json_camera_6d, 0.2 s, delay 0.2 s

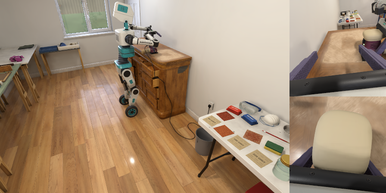R 121 -686 2467, 38 71 60, 39 47 -80, 98. L 194 -933 2587, 51 67 -54, -85 31 -43, 128. Base. Camera 1669, -4 -86 -52
{"right": {"position": [0.121, -0.686, 2.467], "rotation": [0.842, -0.531, 0.097, 0.386, 0.466, -0.796], "gripper": 0.098}, "left": {"position": [0.194, -0.933, 2.587], "rotation": [0.116, -0.679, -0.724, -0.850, 0.309, -0.427], "gripper": 0.128}, "base": [0.000, 0.000, 0.000]}

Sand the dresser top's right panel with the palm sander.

{"right": {"position": [0.116, -0.673, 2.481], "rotation": [0.853, -0.508, 0.122, 0.389, 0.462, -0.797], "gripper": 0.088}, "left": {"position": [0.195, -0.932, 2.588], "rotation": [0.118, -0.680, -0.723, -0.850, 0.307, -0.428], "gripper": 0.128}, "base": [0.000, 0.000, 0.000]}
